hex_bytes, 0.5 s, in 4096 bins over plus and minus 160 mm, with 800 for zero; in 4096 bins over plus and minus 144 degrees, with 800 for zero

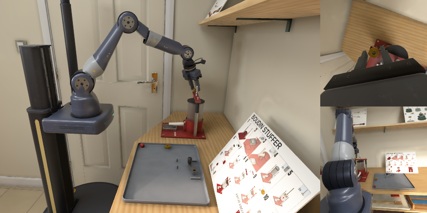R 213 301 1184, 32 93 18, 55 -3 -84, 40. Base. Camera 546, 1 33 94, 100 -2 0

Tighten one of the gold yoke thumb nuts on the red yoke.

806802807827758716A33800800800
